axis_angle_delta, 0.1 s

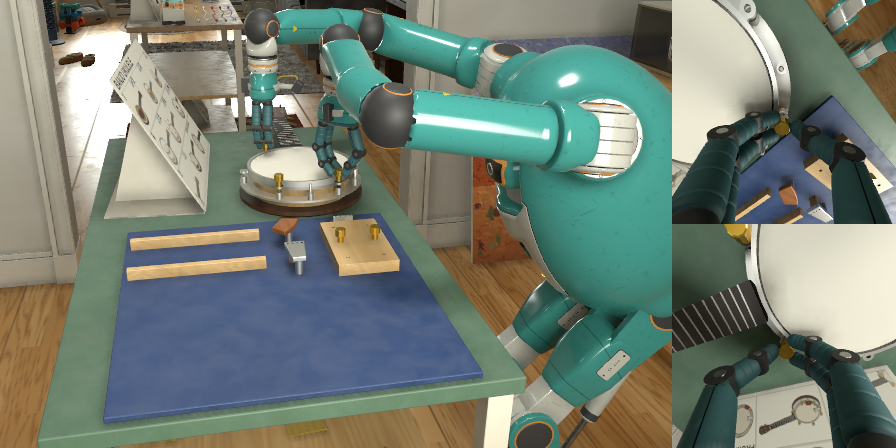R 595 -245 89, 0 0 -100, 18 98 0, 9, tips 0 -14 145, 12 12 146, -12 13 147. L 458 -53 88, 0 0 -100, -73 68 0, 10, tips 0 15 145, 12 -12 146, -12 -12 146. Base. Camera 601 1279 568, -9 -91 -41, -99 10 0

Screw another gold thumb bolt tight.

right position: 0.0 0.0 0.0; rotation: -0.01 -0.01 -1.00 3.5; gripper: 1.4; thumb: 0.0 -0.3 -0.1; index: 0.0 0.4 -0.1; middle: 0.0 0.3 -0.1
left position: 0.0 0.0 0.1; rotation: 0.00 0.00 -1.00 4.1; gripper: 1.3; thumb: 0.0 0.1 0.0; index: 0.0 -0.1 -0.1; middle: 0.0 -0.3 0.0
